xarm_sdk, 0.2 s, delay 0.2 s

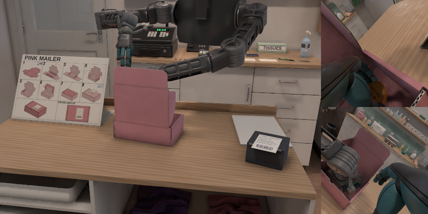R 541 -162 241, 13 5 -99, 90 41 14, 92, tips 16 -6 124, 24 100 125, 6 102 125, -10 41 66. L 664 -56 21, 0 0 -100, -99 17 0, 48, tips 15 -15 124, 21 -77 125, 4 -79 125, -13 -71 122. Base. Camera 1666 606 547, -83 -45 -34, -47 88 0
right.set_servo_cartesian([541.0, -161.6, 241.3, 172.0, 0.2, 114.5])
right.set_gripper_position(817)
right.move_thumb(15.5, -6.0, 124.0)
right.move_index(23.6, 100.2, 125.3)
right.move_middle(6.3, 102.3, 125.2)
right.move_ring(-9.7, 40.7, 66.3)
left.set_servo_cartesian([663.7, -56.5, 20.9, 180.0, 0.1, -99.8])
left.set_gripper_position(427)
left.move_thumb(14.7, -14.8, 124.4)
left.move_index(20.8, -77.4, 125.3)
left.move_middle(3.7, -78.6, 125.3)
left.move_ring(-12.7, -71.5, 122.0)
base.move(0.0, 0.0, 0.0)

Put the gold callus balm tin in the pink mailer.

right.set_servo_cartesian([540.8, -161.8, 241.1, 172.0, 0.2, 114.5])
right.set_gripper_position(453)
right.move_thumb(14.9, 16.6, 124.7)
right.move_index(23.6, 78.9, 125.6)
right.move_middle(6.3, 81.6, 125.2)
right.move_ring(-9.6, 40.7, 66.2)
left.set_servo_cartesian([654.3, -56.2, 57.9, 179.9, 0.0, -99.8])
left.set_gripper_position(556)
left.move_thumb(14.7, -5.9, 124.6)
left.move_index(20.2, -86.6, 125.5)
left.move_middle(3.5, -87.8, 125.5)
left.move_ring(-12.7, -82.3, 122.0)
base.move(0.1, -0.1, 0.0)
